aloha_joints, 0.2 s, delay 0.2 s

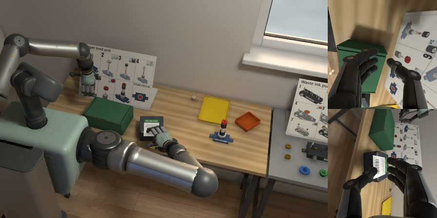R joints 82 99 -123 125 4 14 69, 455 -293 123, 64 66 -39, 39 15 91, 22, tips 0 -21 145, 23 19 147, 0 19 147, -23 19 146. L joints 113 11 -127 79 -59 20 -16, 642 99 142, 13 1 -99, 99 9 13, 20, tips 0 20 145, 23 -18 147, 0 -18 146, -23 -18 146. Torso joints 676. Base. Camera -678 -627 1430, 70 18 -69, 27 -96 2
[1.968, 0.200, -2.222, 1.383, -1.036, 0.358, -0.282, 0.16, 0.000, 0.020, 0.145, 0.023, -0.018, 0.147, 0.000, -0.018, 0.146, -0.023, -0.018, 0.146, 1.427, 1.729, -2.144, 2.187, 0.075, 0.249, 1.202, 0.18, 0.000, -0.021, 0.145, 0.023, 0.019, 0.147, 0.000, 0.019, 0.147, -0.023, 0.019, 0.146, 0.676, 0.000, 0.000, 0.000]

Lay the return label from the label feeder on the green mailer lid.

[1.949, 0.232, -2.197, 1.366, -1.047, 0.344, -0.487, 0.16, 0.000, 0.020, 0.145, 0.023, -0.018, 0.146, 0.000, -0.018, 0.146, -0.023, -0.018, 0.147, 1.401, 1.746, -2.193, 2.184, 0.153, 0.261, 1.202, 0.18, 0.000, -0.021, 0.145, 0.023, 0.019, 0.147, 0.000, 0.019, 0.147, -0.023, 0.019, 0.146, 0.676, 0.000, 0.000, 0.000]
